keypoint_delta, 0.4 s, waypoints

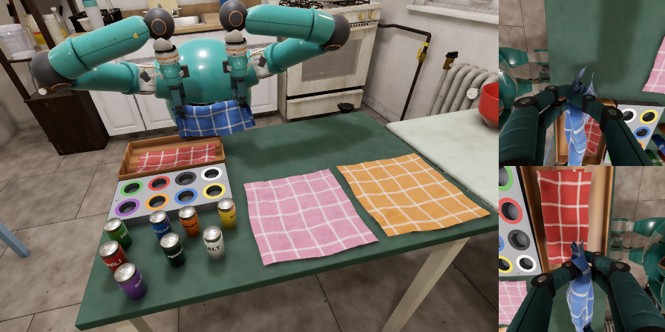R -226 334 709, 0 100 0, -21 0 98, 0, tips 0 -6 146, 12 5 148, -12 5 147. L -46 332 736, 0 100 0, 22 0 -98, 0, tips 0 -9 140, 12 -21 145, -12 -18 147. Base. Camera 480, -4 61 79, 100 6 0

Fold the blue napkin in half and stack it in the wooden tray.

R452502503500500500500500500t500531479i500474485m500474485 L452501502499500500499500500t500484487i500512496m500525489 B500500500
